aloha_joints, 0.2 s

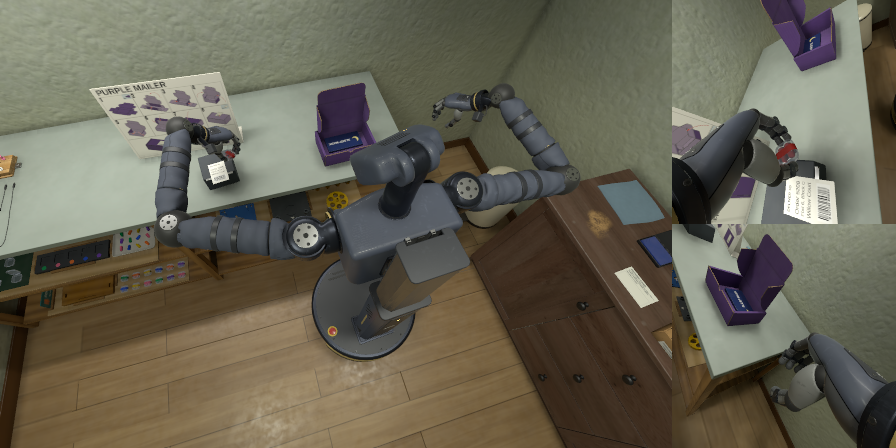R joints 106 102 -91 118 109 -60 -20, 421 -396 973, 14 10 -99, 81 56 17, 37, tips 15 21 124, 21 73 126, 4 73 125, -13 73 121, -28 75 109. L joints 104 72 -99 86 120 -68 -48, 538 384 938, 0 1 -100, -53 85 0, 32, tips 16 -22 124, 24 -70 125, 7 -70 125, -10 -43 56, -22 -41 51. Torso joints 581. Base. Camera -246 264 1810, 41 -16 -90, -32 -95 2
[1.808, 1.252, -1.723, 1.493, 2.100, -1.195, -0.841, 0.34, 0.016, -0.022, 0.124, 0.024, -0.070, 0.125, 0.007, -0.070, 0.125, -0.010, -0.043, 0.056, -0.022, -0.041, 0.051, 1.858, 1.772, -1.596, 2.051, 1.908, -1.052, -0.353, 0.38, 0.015, 0.021, 0.124, 0.021, 0.073, 0.126, 0.004, 0.073, 0.125, -0.013, 0.073, 0.121, -0.028, 0.075, 0.109, 0.581, 0.000, 0.000, 0.000]

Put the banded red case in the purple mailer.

[1.844, 1.216, -1.762, 1.601, 2.128, -1.168, -0.829, 0.18, 0.017, -0.037, 0.121, 0.023, -0.062, 0.124, 0.006, -0.062, 0.123, -0.010, -0.042, 0.056, -0.021, -0.041, 0.052, 1.858, 1.772, -1.596, 2.051, 1.908, -1.051, -0.354, 0.38, 0.015, 0.021, 0.124, 0.021, 0.073, 0.126, 0.004, 0.073, 0.125, -0.013, 0.073, 0.121, -0.028, 0.075, 0.109, 0.582, 0.000, 0.000, 0.000]
